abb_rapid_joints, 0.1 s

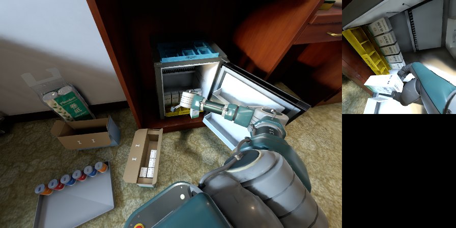R joints 22 62 -40 100 12 -80 46, 490 -466 340, -20 -52 -83, 93 -37 1, 33, tips 16 23 124, 24 70 125, 7 71 125, -10 43 56, -22 42 51. Torso joints 224. Base. Head -32 52. Camera 116 -43 938, 52 -32 -79, -53 -85 0
MoveAbsJ [22.0,62.0,-39.7,99.5,11.5,-80.2,45.8], vmax, fine, tool0;
g_MoveTo 32.9;
Set_thumb [15.7,22.6,124.2];
Set_index [23.7,70.3,125.4];
Set_middle [7.0,70.7,125.5];
Set_ring [-10.5,42.7,55.8];
Set_little [-22.1,41.8,51.0];
Set_torso [224.0];
Set_base [0.0,0.0,0.0];
Set_head [-32.0,51.9];

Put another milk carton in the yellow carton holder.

MoveAbsJ [26.1,60.0,-40.8,88.3,9.8,-73.8,40.3], vmax, fine, tool0;
g_MoveTo 17.8;
Set_thumb [17.8,54.6,113.2];
Set_index [21.6,53.2,120.4];
Set_middle [5.7,53.2,118.8];
Set_ring [-10.2,42.4,55.9];
Set_little [-21.4,41.0,51.5];
Set_head [-31.9,51.9];
